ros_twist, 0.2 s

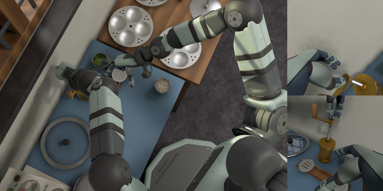R 511 -95 129, -13 56 -82, 97 23 0, 81, tips 13 -11 103, 20 89 104, 5 90 105, -9 34 55. L 619 -2 210, 8 -7 -99, -99 -14 -7, 30, tips 12 -18 104, 20 -61 106, 5 -61 105, -8 -34 55. Base. Camera 252 125 1272, 13 -19 -97, -80 -61 1

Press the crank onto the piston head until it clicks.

right_twist: {linear: {x: -0.003, y: 0.000, z: 0.002}, angular: {x: 0.00, y: 0.00, z: 0.00}}
right_gripper: {position: 0.081}
right_thumb: {thumb_x: 0.000, thumb_y: 0.000, thumb_z: 0.000}
right_index: {index_x: 0.000, index_y: 0.000, index_z: 0.000}
right_middle: {middle_x: 0.000, middle_y: 0.000, middle_z: 0.000}
right_ring: {ring_x: 0.000, ring_y: 0.000, ring_z: 0.000}
left_twist: {linear: {x: -0.003, y: 0.001, z: -0.049}, angular: {x: 0.00, y: 0.00, z: 0.00}}
left_gripper: {position: 0.030}
left_thumb: {thumb_x: 0.000, thumb_y: 0.000, thumb_z: 0.000}
left_index: {index_x: 0.000, index_y: 0.000, index_z: 0.000}
left_middle: {middle_x: 0.000, middle_y: 0.000, middle_z: 0.000}
left_ring: {ring_x: 0.000, ring_y: 0.000, ring_z: 0.000}
cmd_vel: {linear: {x: 0.000, y: 0.000}, angular: {z: 0.00}}
